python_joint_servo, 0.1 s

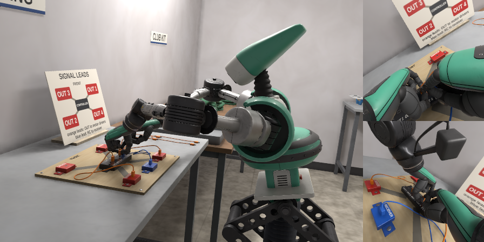R joints 116 35 -105 115 -126 35 -102, 511 86 49, 4 42 -91, 84 48 25, 0, tips 26 81 91, 21 107 124, 6 43 74, -10 41 66, -22 39 60. L joints 124 55 -111 115 69 -54 69, 565 128 34, 1 -19 -98, -100 7 -2, 0, tips 19 -35 107, 19 -53 107, 7 -45 63, -10 -43 56, -22 -42 51. Torso joints 159. Base. Camera 46 1324 419, 24 -95 -19, -96 -26 8
right.servo_j([2.029, 0.614, -1.829, 2.007, -2.207, 0.618, -1.775])
right.gripper.move(0.000)
right.move_thumb(0.026, 0.081, 0.091)
right.move_index(0.021, 0.107, 0.124)
right.move_middle(0.006, 0.043, 0.074)
right.move_ring(-0.010, 0.041, 0.066)
right.move_little(-0.022, 0.039, 0.060)
left.servo_j([2.162, 0.957, -1.929, 2.003, 1.196, -0.935, 1.205])
left.gripper.move(0.000)
left.move_thumb(0.019, -0.035, 0.107)
left.move_index(0.019, -0.053, 0.107)
left.move_middle(0.007, -0.045, 0.063)
left.move_ring(-0.010, -0.043, 0.056)
left.move_little(-0.022, -0.042, 0.051)
torso.move(0.159)
base.move(0.000, 0.000, 0.000)

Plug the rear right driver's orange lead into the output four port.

right.servo_j([2.016, 0.602, -1.829, 1.992, -2.219, 0.615, -1.771])
right.move_thumb(0.026, 0.083, 0.087)
right.move_index(0.021, 0.106, 0.124)
right.move_ring(-0.010, 0.041, 0.065)
right.move_little(-0.021, 0.039, 0.060)
left.servo_j([2.158, 0.954, -1.933, 2.003, 1.191, -0.934, 1.210])
left.move_thumb(0.020, -0.058, 0.091)
left.move_index(0.024, -0.033, 0.090)
left.move_little(-0.021, -0.042, 0.051)
